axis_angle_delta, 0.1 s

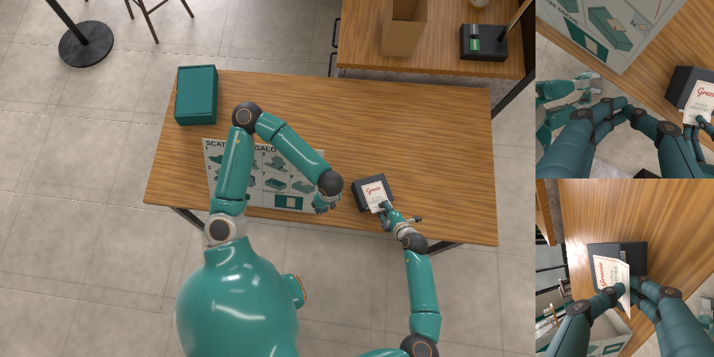R 573 123 89, 10 69 -72, -12 -71 -70, 0, tips 0 -7 145, 12 6 146, -12 6 147. L 381 198 181, 1 0 -100, 100 0 1, 0, tips 0 4 145, 12 -4 146, -12 -4 146. Base. Camera 165 -49 1364, 7 33 -94, 91 -42 -8

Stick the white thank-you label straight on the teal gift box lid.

right position: 0.0 -0.1 0.2; rotation: -0.90 0.21 -0.38 0.2; thumb: 0.0 1.6 -0.8; index: 0.0 -0.9 -0.5; middle: 0.0 -1.3 -0.6
left position: 0.0 0.0 0.0; thumb: 0.0 -0.2 -0.1; index: 0.0 0.2 0.0; middle: 0.0 0.2 0.0
